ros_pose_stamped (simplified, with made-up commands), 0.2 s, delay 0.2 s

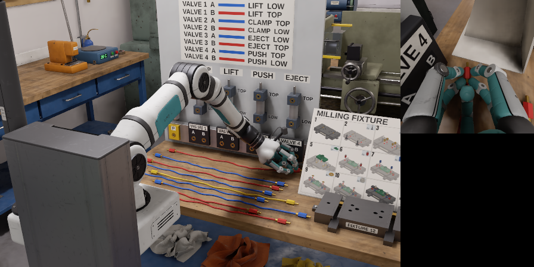R 773 -214 28, 23 -74 -64, -72 32 -62, 21, tips 0 -25 147, 23 -7 147, 7 8 145, 12 -17 93, -9 -4 145. Base. Camera -719 -664 799, 81 45 -38, 47 -88 -3
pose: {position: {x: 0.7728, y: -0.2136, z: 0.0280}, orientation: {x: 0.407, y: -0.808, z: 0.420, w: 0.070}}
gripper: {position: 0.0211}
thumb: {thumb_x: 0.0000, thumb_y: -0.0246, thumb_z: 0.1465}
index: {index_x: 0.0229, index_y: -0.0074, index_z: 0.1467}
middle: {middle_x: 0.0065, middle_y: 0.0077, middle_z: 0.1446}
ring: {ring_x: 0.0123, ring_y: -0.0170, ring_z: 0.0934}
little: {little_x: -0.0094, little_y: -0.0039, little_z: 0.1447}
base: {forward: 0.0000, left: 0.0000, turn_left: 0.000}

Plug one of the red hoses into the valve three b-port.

pose: {position: {x: 0.7472, y: -0.2092, z: 0.0193}, orientation: {x: 0.445, y: -0.790, z: 0.418, w: 0.049}}
gripper: {position: 0.0063}
thumb: {thumb_x: 0.0000, thumb_y: -0.0247, thumb_z: 0.1466}
index: {index_x: 0.0228, index_y: -0.0076, index_z: 0.1461}
middle: {middle_x: -0.0015, middle_y: 0.0001, middle_z: 0.1382}
ring: {ring_x: 0.0120, ring_y: -0.0167, ring_z: 0.0940}
little: {little_x: 0.0000, little_y: 0.0036, little_z: 0.1377}
base: {forward: 0.0001, left: 0.0001, turn_left: 0.000}
